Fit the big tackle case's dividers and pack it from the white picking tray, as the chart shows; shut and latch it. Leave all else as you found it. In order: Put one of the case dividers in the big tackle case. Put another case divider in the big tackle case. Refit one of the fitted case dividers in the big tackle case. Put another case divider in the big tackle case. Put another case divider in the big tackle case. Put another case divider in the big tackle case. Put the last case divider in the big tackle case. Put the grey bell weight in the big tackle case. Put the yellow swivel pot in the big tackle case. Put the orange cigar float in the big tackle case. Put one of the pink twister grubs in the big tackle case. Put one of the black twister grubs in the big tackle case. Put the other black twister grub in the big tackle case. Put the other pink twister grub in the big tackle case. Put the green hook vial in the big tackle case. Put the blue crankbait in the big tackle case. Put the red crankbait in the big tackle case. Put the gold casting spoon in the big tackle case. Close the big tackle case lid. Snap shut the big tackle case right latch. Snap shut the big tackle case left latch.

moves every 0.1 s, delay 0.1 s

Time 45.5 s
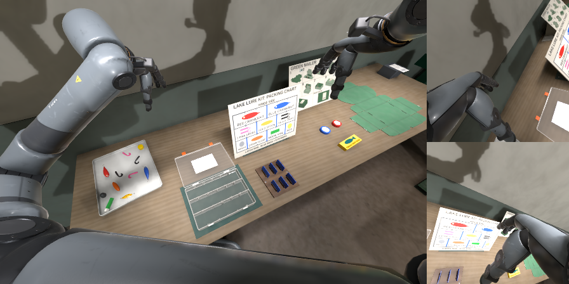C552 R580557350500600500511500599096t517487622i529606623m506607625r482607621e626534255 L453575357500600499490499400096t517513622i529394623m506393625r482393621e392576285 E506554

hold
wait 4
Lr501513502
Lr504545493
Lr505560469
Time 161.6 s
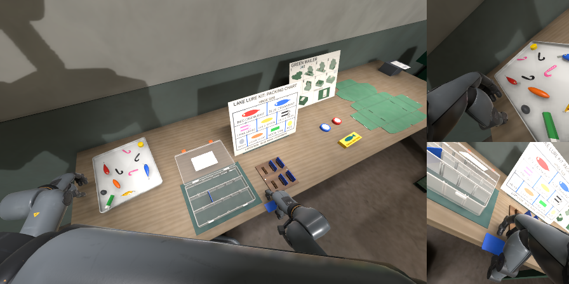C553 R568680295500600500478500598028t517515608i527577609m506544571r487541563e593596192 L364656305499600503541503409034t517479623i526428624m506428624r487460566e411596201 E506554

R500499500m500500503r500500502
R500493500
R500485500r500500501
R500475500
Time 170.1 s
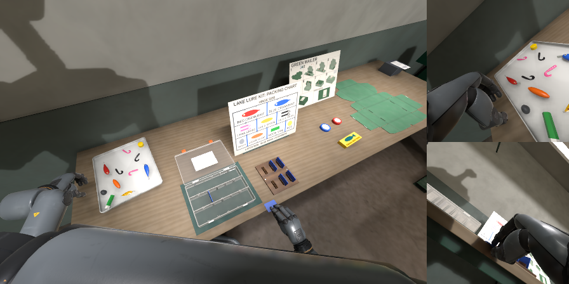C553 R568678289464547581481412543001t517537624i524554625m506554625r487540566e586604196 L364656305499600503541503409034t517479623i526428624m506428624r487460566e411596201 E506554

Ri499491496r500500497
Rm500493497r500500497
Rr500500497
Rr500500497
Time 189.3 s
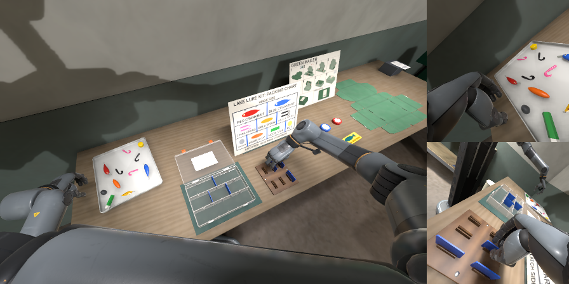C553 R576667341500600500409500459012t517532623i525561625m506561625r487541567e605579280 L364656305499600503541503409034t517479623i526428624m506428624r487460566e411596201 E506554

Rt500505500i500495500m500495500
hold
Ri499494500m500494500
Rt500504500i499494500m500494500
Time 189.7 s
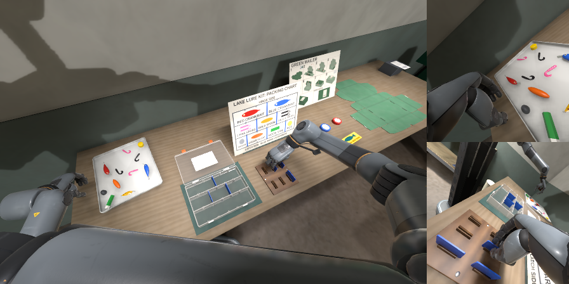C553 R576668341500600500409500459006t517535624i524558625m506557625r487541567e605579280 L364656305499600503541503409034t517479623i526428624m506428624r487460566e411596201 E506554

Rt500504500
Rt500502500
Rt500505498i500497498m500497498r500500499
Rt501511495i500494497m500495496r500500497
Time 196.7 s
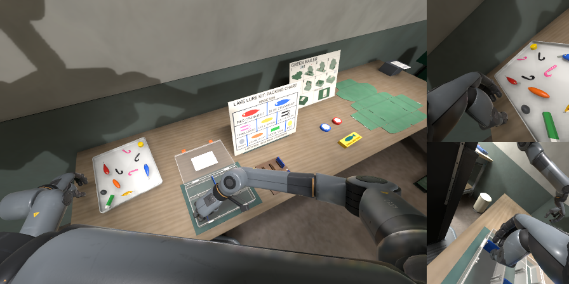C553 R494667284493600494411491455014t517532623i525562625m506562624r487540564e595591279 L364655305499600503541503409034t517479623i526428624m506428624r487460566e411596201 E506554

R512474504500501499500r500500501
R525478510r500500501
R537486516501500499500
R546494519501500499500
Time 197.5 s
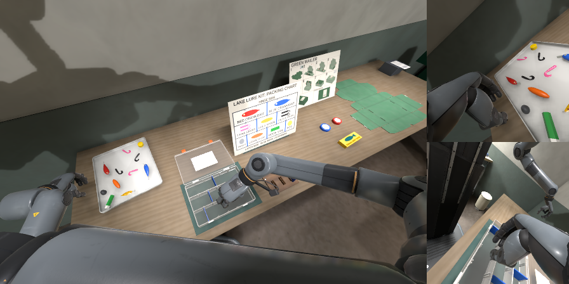C553 R520656295495600496410493456014t517532623i525562625m506562624r487540567e612578271 L364655305499600503541503409034t517479623i526428624m506428624r487460566e411596201 E506554

R548502521
R548502520
R549503521501500499500
R548503521501501498500
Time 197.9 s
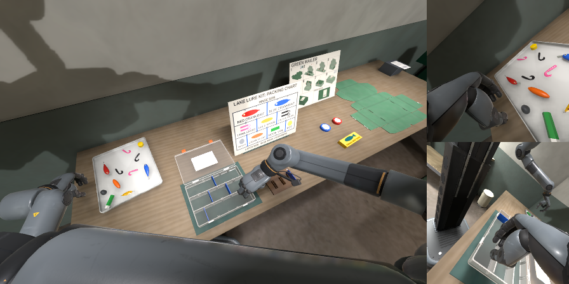C553 R541657304496600497410495457014t517532623i525562625m506562624r487540567e618572265 L364655305499600503541503409034t517479623i526428624m506428624r487460566e411596201 E506554

R548502521
R548502521501501498500
R548503521
R549503521
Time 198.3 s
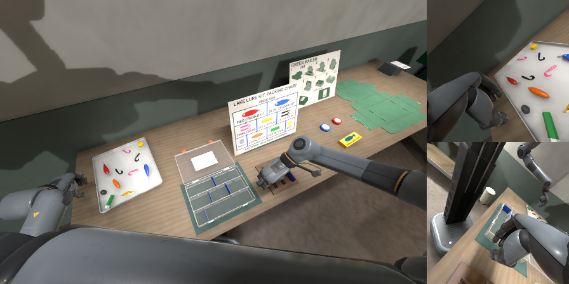C553 R561658313497600498409497458014t517532623i525562625m506562624r487540567e621569262 L364655305499600503541503409034t517479623i526428624m506428624r487460566e411596201 E506554

R548503520501501499500
R543502518
R538502516501500498500
R531502514
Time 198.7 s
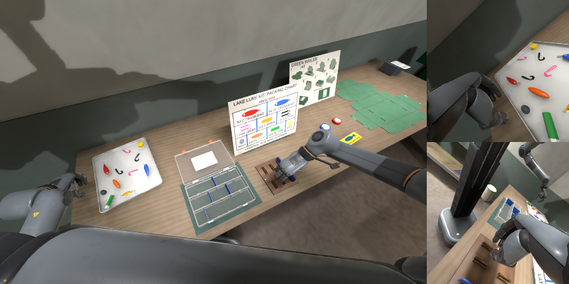C553 R582659321498600499409498459014t517532623i525562625m506562624r487540567e620569263 L364655305499600503541503409034t517479623i526428624m506428624r487460566e411596201 E506554

R524502511
R518502509500501499500
R513501506
R507501502
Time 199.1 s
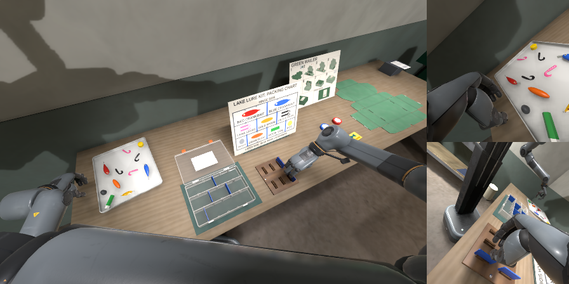C553 R593659327499600500409499459014t517532623i525562625m506562624r487540567e619570266 L364655305499600503541503409034t517479623i526428624m506428624r487460566e411596201 E506554

hold
R500500500
hold
R500501500t500501500i500499500m500499500
R500506499t500503500i500498500
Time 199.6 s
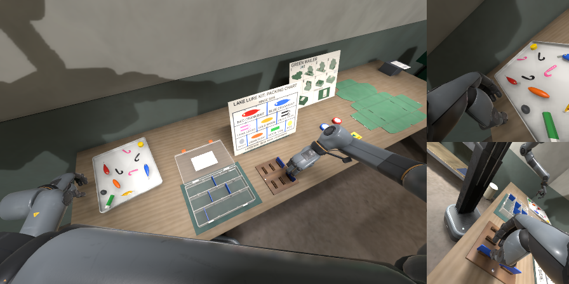C553 R595660327500600500409500459014t517532623i525562625m506562624r487540567e618570266 L364655305499600503541503409034t517479623i526428624m506428624r487460566e411596201 E506554

R500512499t500501500i500499500
R501514499500499500500t500504499i500498499m500498499
R501513500t500499500i500501500m500500501
R500511500i500501501
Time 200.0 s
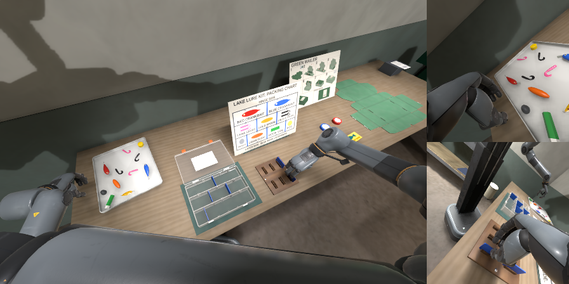C553 R595664327500600500409500459010t517534623i525560624m506561624r487540567e617573267 L364655305499600503541503409034t517479623i526428624m506428624r487460566e411596201 E506554

R499508500i500501501m500501501
R500504500
hold
hold
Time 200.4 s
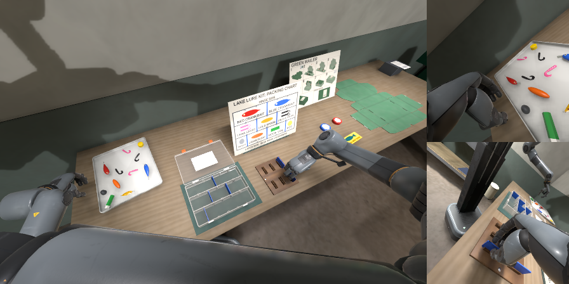C553 R595667327500600500409500459012t517533623i525561625m506561625r487540567e615575268 L364655305499600503541503409034t517479623i526428624m506428624r487460566e411596201 E506554

Rt500501501i500496500m500497500
Rt500504501i499493500m500494500
Rt500504500
Rt500506500i499493500m500494500
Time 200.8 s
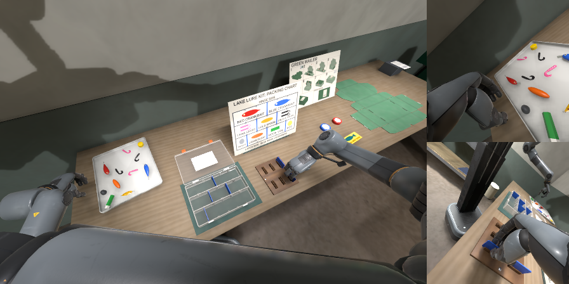C553 R595667327500600500409500459006t517535624i524557625m506557625r487540567e615575268 L364655305499600503541503409034t517479623i526428624m506428624r487460566e411596201 E506554

Rt500506499i500495499m500495499
Rt500505500
Rt501504498i500495498
Rt501510496i499493497m500496497r500500498
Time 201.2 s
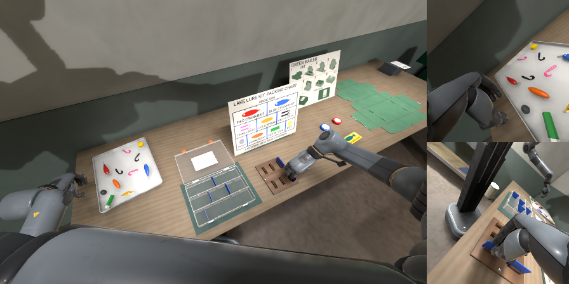C553 R595667327500600500409500459000t517538624i524553625m506553625r487540567e615575268 L364655305499600503541503409034t517479623i526428624m506428624r487460566e411596201 E506554

Rt502515494i499490497m500493496r500500497
R500499500t502516494
R500493500r500500497
R499486500i499491496r500500497
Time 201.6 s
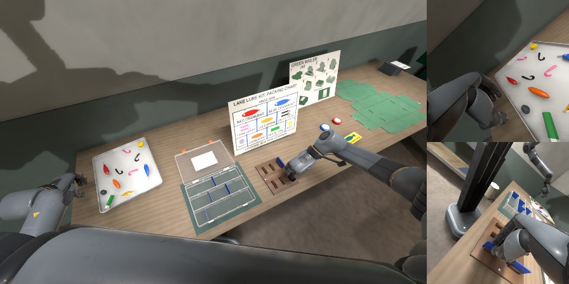C553 R595667327500600500409500459000t517539623i524552625m506552624r487540564e615575268 L364655305499600503541503409034t517479623i526428624m506428624r487460566e411596201 E506554

R494477497r500500497
R486472494r500500497
R472474488
R460478483r500501497
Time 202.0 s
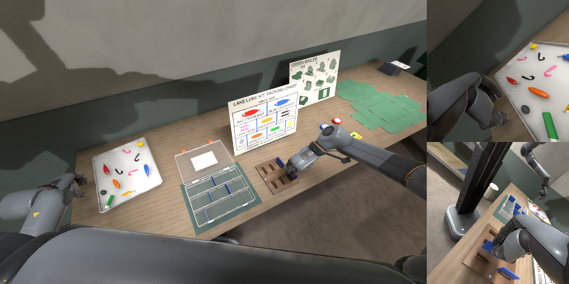C553 R591657325500600500409500459000t517539623i524552625m506552624r487540560e619569265 L364655305498600503541503409034t517479623i526428624m506428624r487460566e411596201 E506554

R452484479499499502500
R449488479
R448493478499499502500r500501499
R450496479499499502500
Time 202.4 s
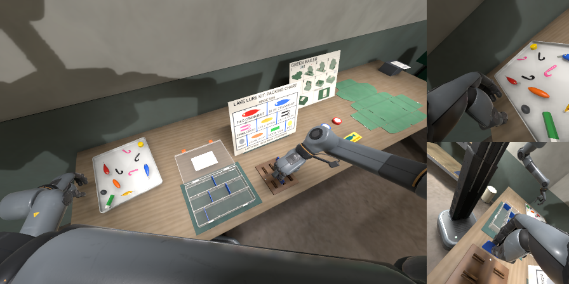C553 R570651317499600500409499458000t517539623i524552625m506552624r487541558e623565261 L364655305499600503541503409034t517479623i526428624m506428624r487460566e411596201 E506554

R448498478
R449499478499499502500
R449500478
R448500479499499502500e491509513
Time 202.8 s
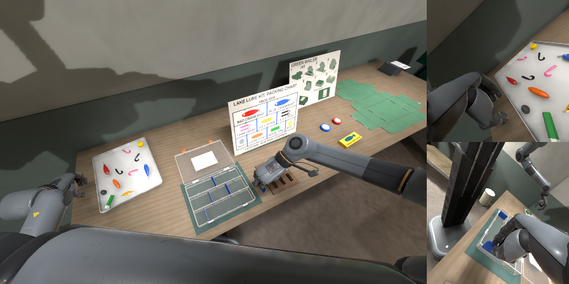C553 R548650307497600498410496456000t517539623i524552625m506552624r487542557e621567262 L364655305498600503541503409034t517479623i526428624m506428624r487460566e411596201 E506554

R449500479499499502500
R449500479499499502500
R455501481499500502500
R460503482
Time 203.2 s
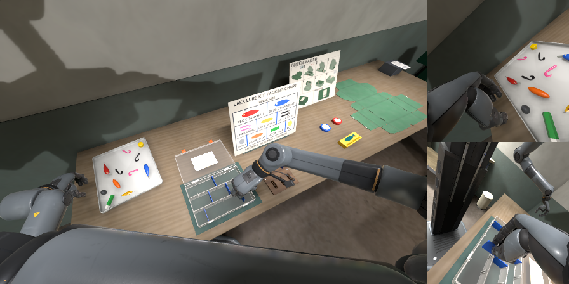C553 R526651298495600497411494455000t517539623i524552625m506552624r487542557e616572269 L364656305498600503541503409034t517479623i526428624m506428624r487460566e411596201 E506554

R469506486500500501500
R477510490
R488511496
R497511499
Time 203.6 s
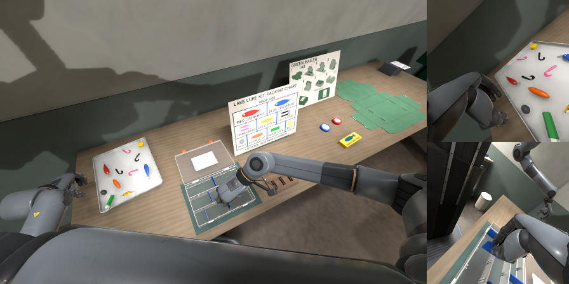C553 R514654293494600496411493455000t517539623i524552625m506552624r487542557e611578274 L364656305499600503541503409034t517479623i526428624m506428624r487460566e411596201 E506554

R500509500
R501507500
hold
hold
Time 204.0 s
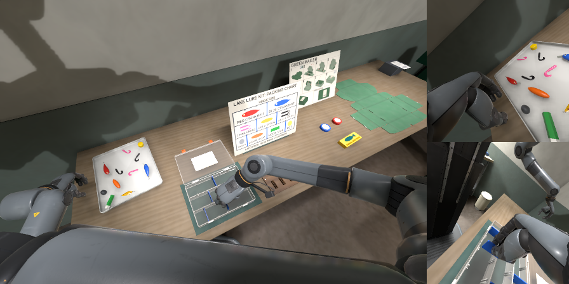C553 R514658293494600496411493455000t517539623i524552625m506552624r487542557e609580274 L364656305499600503541503409034t517479623i526428624m506428624r487460566e411596201 E506554

hold
R501503499499502499500
R501506499498503499500
R501508499498503499500
R500509500
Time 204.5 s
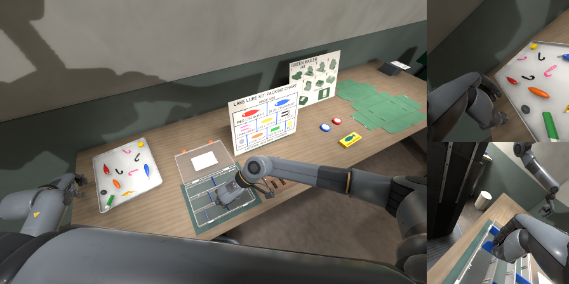C553 R514659293495600495410493457000t517539623i524552625m506552624r487542557e609581273 L364656305499600503541503409034t517479623i526428624m506428624r487460566e411596201 E506554

R500509500500500500500
R500508500
hold
hold
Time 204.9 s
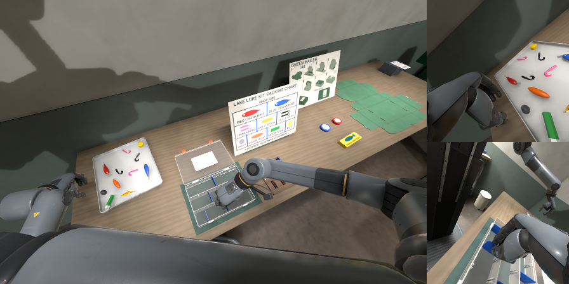C553 R514663293495600494409493458000t517539623i524552625m506552624r487542557e608583273 L364656305499600503541503409034t517479623i526428624m506428624r487460566e411596201 E506554

hold
R500507500
R500513500
R500515500
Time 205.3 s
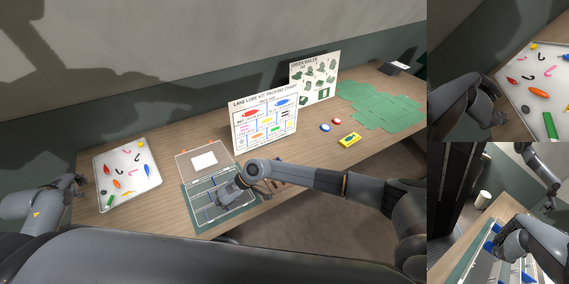C553 R514664293495600494409493458000t517539623i524552625m506552624r487542557e607583273 L364656305499600503541503409034t517479623i526428624m506428624r487460566e411596201 E506554

R500513500
R500509500
R500506500t502512496i499493497m500496498r500501499
Rt501504499i500498499m500499500r500501500
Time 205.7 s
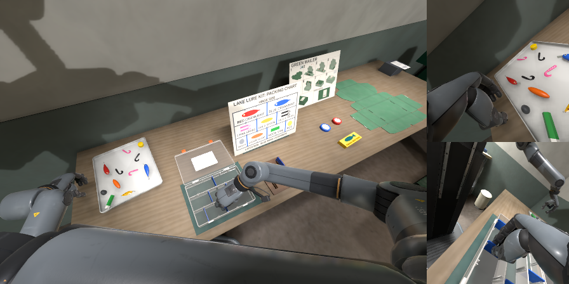C553 R514669293495600494409493458000t517539623i524552625m506552624r487542557e606586272 L364656305498600503541503409034t517479623i526428624m506428624r487460566e411596201 E506554

Rt500499500i500501500m500501500r500499500
R500504500t500499500i500501500m500501500r500499501
Rt500498500i500502500m500502500
Rt500498500i500502500m500503500
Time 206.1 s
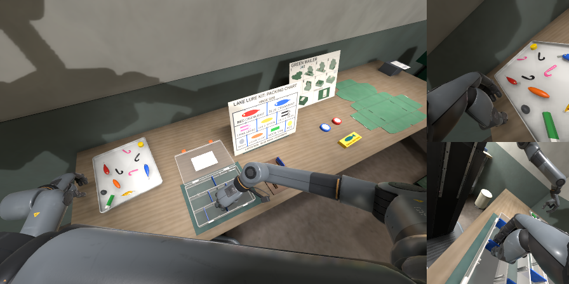C553 R514670293495600494409493458000t517537623i524554625m506554624r487542557e606586272 L364656305499600503541503409034t517479623i526428624m506428624r487460566e411596201 E506554

Rt500494500i501507500m500506500r500500501
Rt500494500i501508500m500507500r500499505
Rt500497500r500499505
Ri500503500r500499506
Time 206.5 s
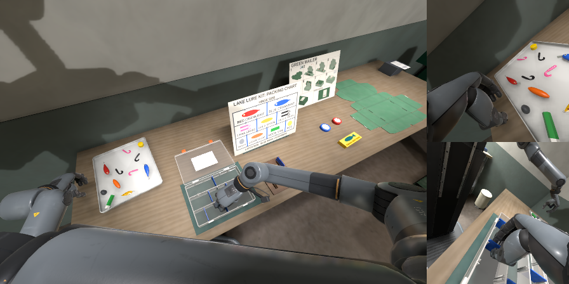C553 R514670293495600494409493458011t517532623i525559625m506559624r487541559e605586272 L364656305499600503541503409034t517479623i526428624m506428624r487460566e411596201 E506554

R500499500r500500505
R500492500
R501484501r500500502
R504475503
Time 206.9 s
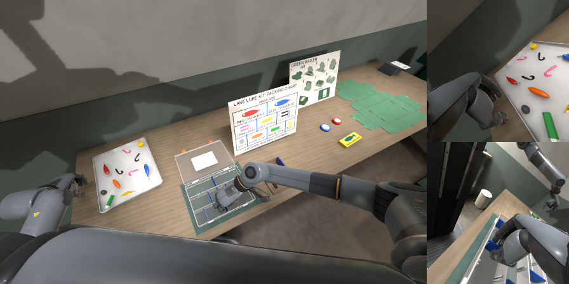C553 R514669293495600494409493458014t517532623i525562625m506562624r487540566e606586272 L364656305499600503541503409034t517479623i526428624m506428624r487460566e411596201 E506554

R510472506501500499500
R522476515
R534484525
R541494530500500499500
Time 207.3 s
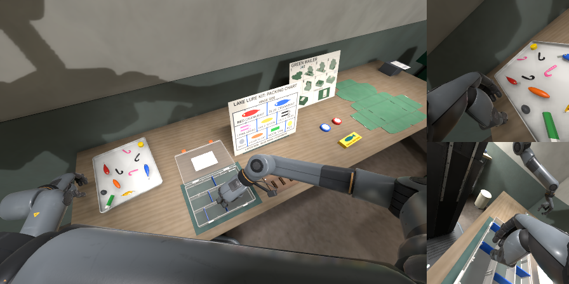C553 R519658296496600496409495459014t517532623i525562625m506562624r487540566e611579272 L364656305499600503541503409034t517479623i526428624m506428624r487460566e411596201 E506554

R544500531
R544503532501500499500
R544503532
R544503532501500499500
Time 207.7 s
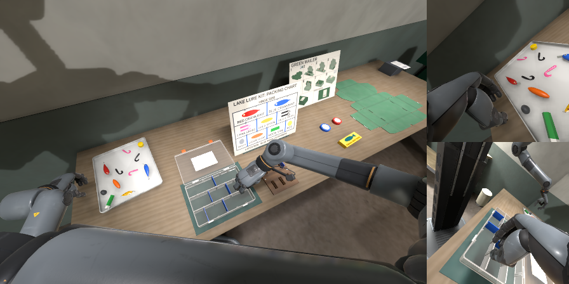C553 R537657309497600496409496459014t517532623i525562625m506562624r487540566e615574269 L364656305499600503541503409034t517479623i526428624m506428624r487460566e411596201 E506554

R544503531501500498500
R544503532
R544503532501500499500
R544504532501500499500
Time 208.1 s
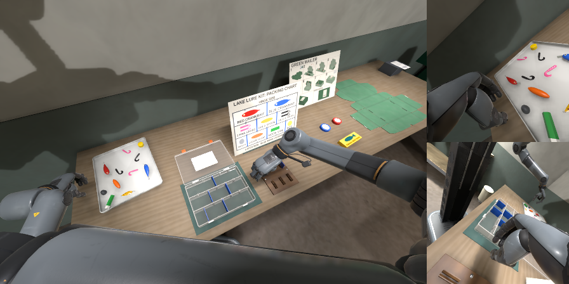C553 R556658323498600497409497459014t517532623i525562625m506562624r487540566e615573270 L364656305499600503541503409034t517479623i526428624m506428624r487460566e411596201 E506554

R543503532
R539503529502500498500
R535503525
R529502521
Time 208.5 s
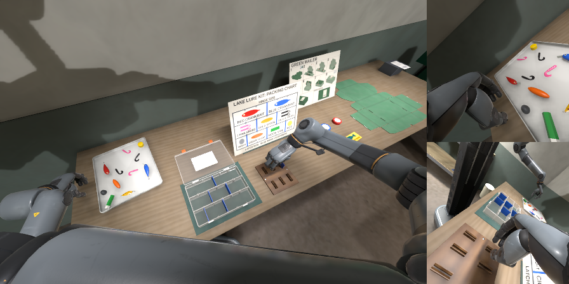C553 R574659336499600499409498459014t517532623i525562625m506562624r487540566e611574275 L364656305498600503541503409034t517479623i526428624m506428624r487460566e411596201 E506554

R524502518
R518502513
R512501508
R506500505501500499500
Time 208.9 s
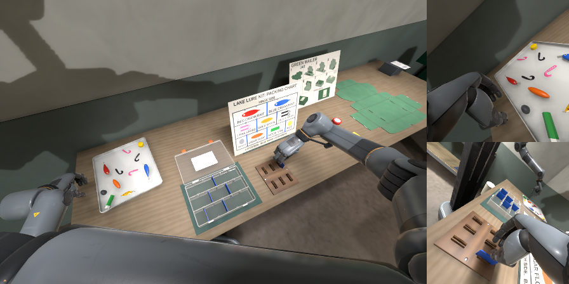C553 R585660344499600499409499459014t517532623i525562625m506562624r487540566e606575281 L364656305498600503541503409034t517479623i526428624m506428624r487460566e411596201 E506554

hold
hold
hold
R500507500i500499500
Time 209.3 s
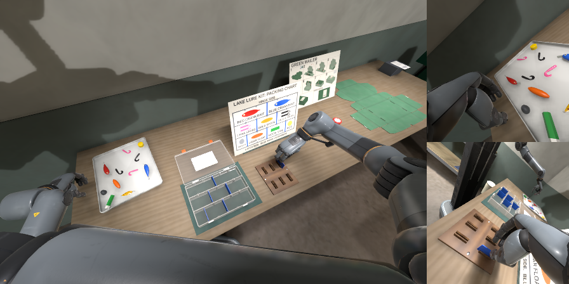C553 R587660345500600500409500459014t517532623i525562625m506562624r487540566e605575282 L364656305499600503541503409034t517479623i526428624m506428624r487460566e411596201 E506554

R499513500t500501500m500499500
R499515500
R499513501
R499511500
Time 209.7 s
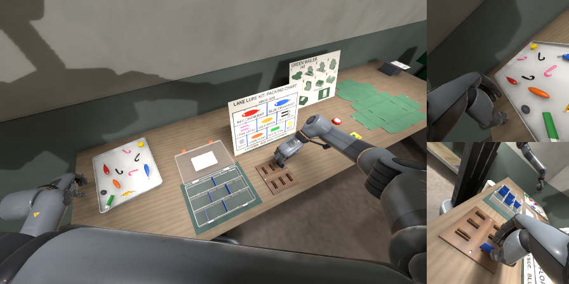C553 R587665345500600500409500459012t517532623i525561625m506561624r487540566e602578283 L364656305499600503541503409034t517479623i526428624m506428624r487460566e411596201 E506554

R500508500
hold
hold
hold
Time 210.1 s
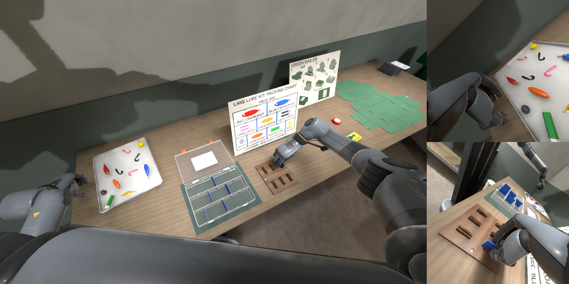C553 R586668345500600500409500459012t517533623i525561625m506561624r487540566e600580284 L364656305499600503541503409034t517479623i526428624m506428624r487460566e411596201 E506554

Rt500504500i499494500m500496500
hold
R500500500t500505500i499493499m500495500
Rt500504500i499494499m500495500
Rt500504500m500495500
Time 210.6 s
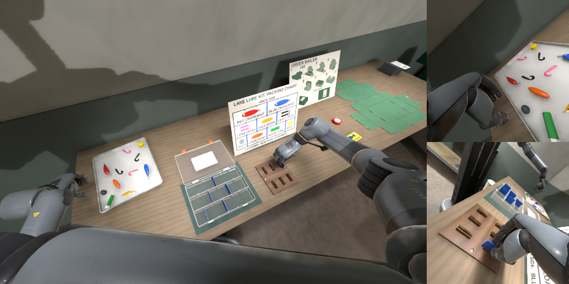C553 R587668345500600500409500459003t517536624i524556625m506557624r487540566e600580284 L364656305499600503541503409034t517479623i526428624m506428624r487460566e411596201 E506554

Rt501500500i500499500m500498500
Rt501506498i500498499m500499499r500500499
Rt501512496i500495498m500497498r500500497
Rt501516494i499493497m500495497
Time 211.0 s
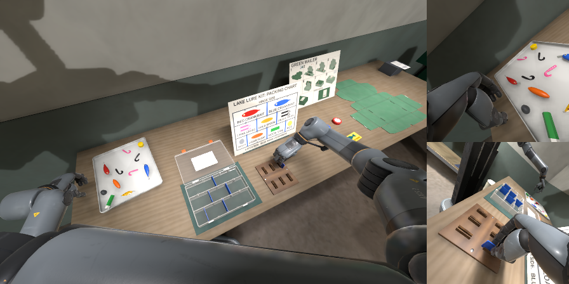C553 R586667345500600500409500459000t517537624i524553625m506554625r487540566e600580284 L364656305499600503541503409034t517479623i526428624m506428624r487460566e411596201 E506554

Rr500500497
Rt502514495i499491497m500493497r500500497
Rr500500497
Rr500500497
